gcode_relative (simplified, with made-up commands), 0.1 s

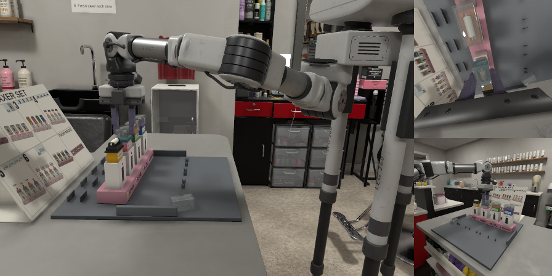R 789 18 166, 0 0 -100, -100 6 0, 31. Base. Camera 589 871 379, -3 -96 -26, -100 3 2

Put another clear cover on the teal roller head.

G91 G1 X0.0 Y0.0 Z-1.2 A0.0 B0.0 C0.0 S45.3
